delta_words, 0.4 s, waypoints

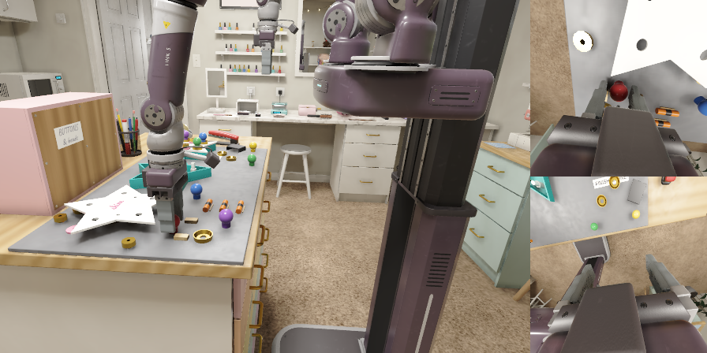R 6 22 1127, 0 100 0, 6 0 100, 94. L -186 311 567, 0 100 0, 6 0 100, 41. Base. Camera 348, 1 35 94, 100 -2 0

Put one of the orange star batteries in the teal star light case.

R right 0 L right 0 tipaway 0 close 26 B500500500
